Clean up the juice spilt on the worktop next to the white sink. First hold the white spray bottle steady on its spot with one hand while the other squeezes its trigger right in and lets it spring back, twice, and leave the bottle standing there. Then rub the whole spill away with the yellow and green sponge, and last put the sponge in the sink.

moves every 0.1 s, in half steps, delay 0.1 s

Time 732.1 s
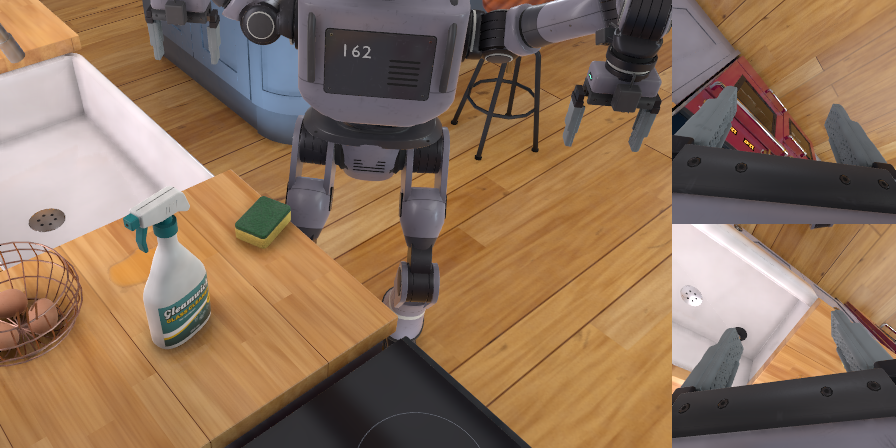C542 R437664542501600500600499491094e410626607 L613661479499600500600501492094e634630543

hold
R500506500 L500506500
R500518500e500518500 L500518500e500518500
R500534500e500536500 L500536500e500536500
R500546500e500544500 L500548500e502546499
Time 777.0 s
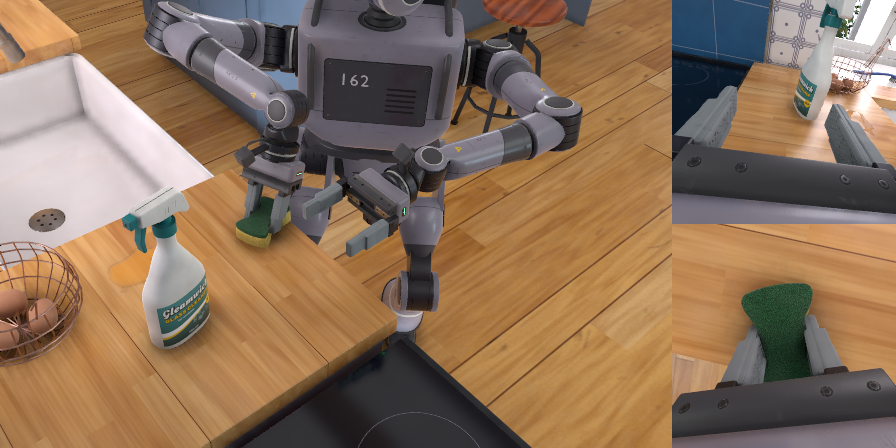C542 R476713480481591464411499546042e431653546 L505681444425507434434500575094e608677517

R492476496
R480452492500502500500
R452460483499504498500e483492518
R423482471499504498500e471504520
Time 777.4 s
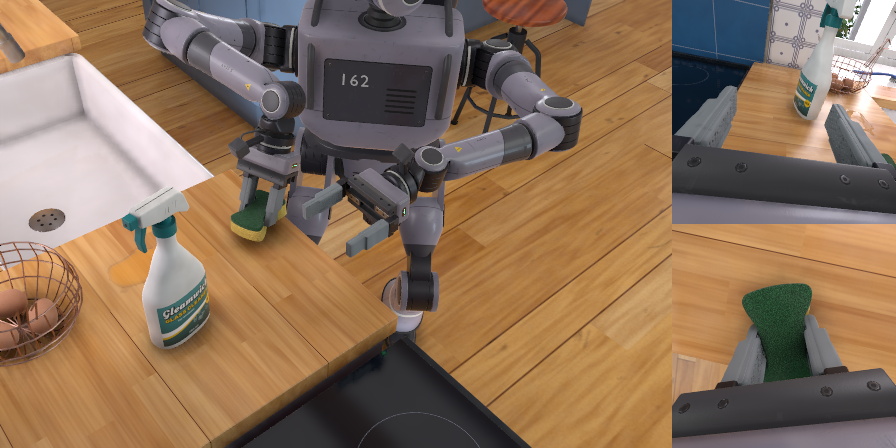C542 R473707479481591464412500547042e430652547 L505681444425507434434500575094e608677517

R406498464500506500500e467516515
R404500465500506500500e470520512
R406502466500506500500e473520509
R406502464500506500500e479520507
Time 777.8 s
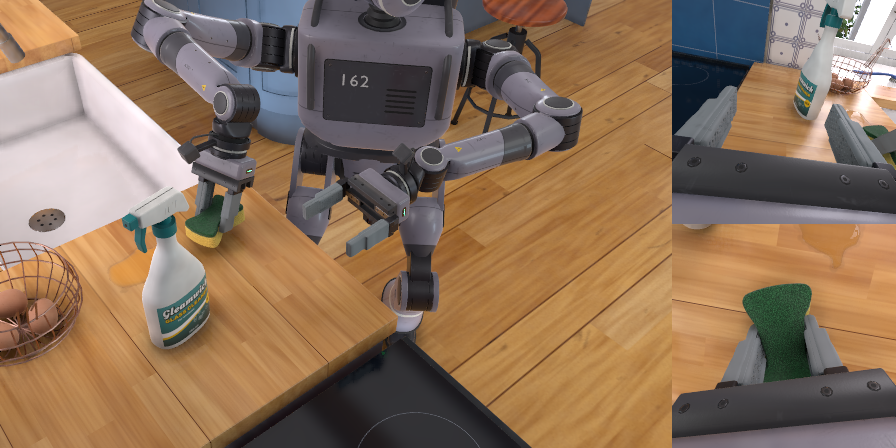C542 R452706472480592465414500550042e424654551 L505682444425507434434500575094e608677517

R415502468e486516503
R427502472500504500500
R442512479498504501500
R461522486
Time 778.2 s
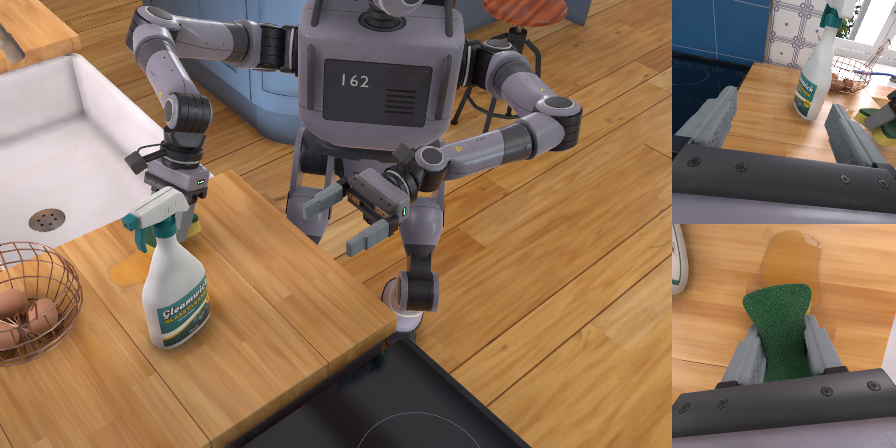C542 R434707465479592466416500553042e420658552 L505681444425507434434500575094e608677517

R480530492500502500500
R492532496
R498522501
hold
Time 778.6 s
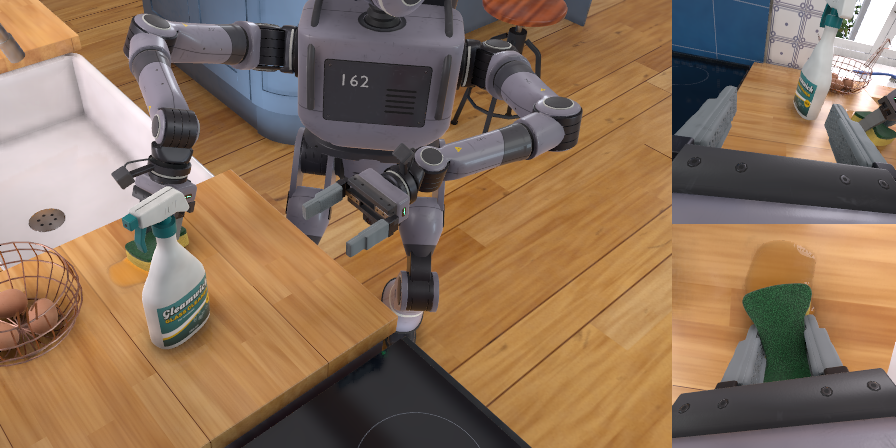C542 R430713464478592466416500554042e419662551 L505681444425507434434500575094e607677517

hold
hold
R490502495501500502500
R469504489
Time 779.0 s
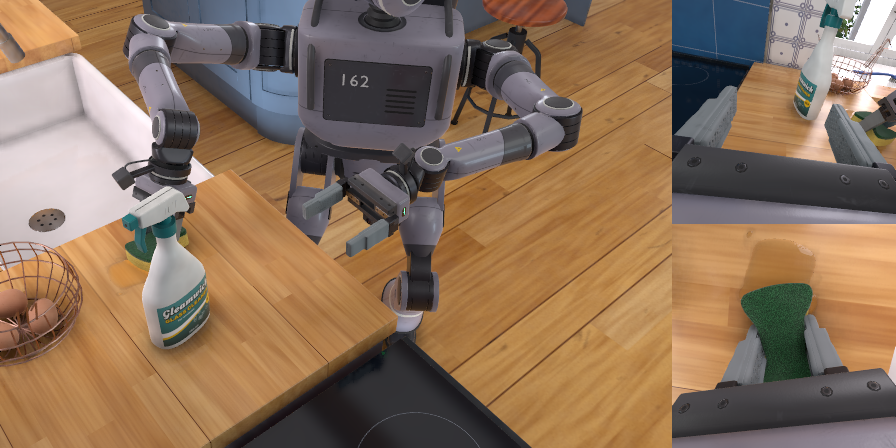C542 R430713464478591466416500554042e418662551 L505681444425507434434500575094e607677517

R452504484
R443504481
R454504471
R478506455
